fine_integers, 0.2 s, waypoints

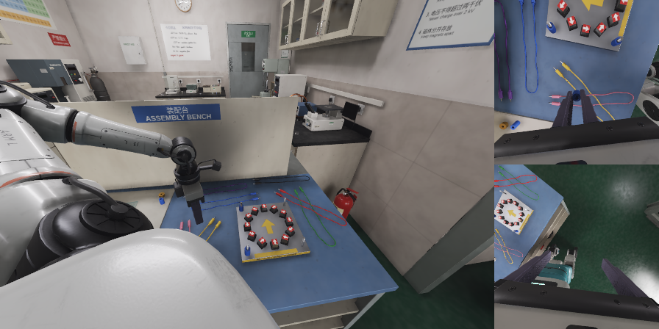R 335 -163 525, 0 0 -100, 0 -100 0, 128. L 215 484 118, 0 0 -100, -16 -99 0, 18. Base. Head 54 32. Camera 123 72 575, 50 68 -53, 81 -59 0
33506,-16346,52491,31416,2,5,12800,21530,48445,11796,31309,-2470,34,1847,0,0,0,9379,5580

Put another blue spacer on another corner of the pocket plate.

33562,-16291,52496,31417,1,1,12800,27389,42906,11796,31392,942,26,0,1,-4,1,9291,5594
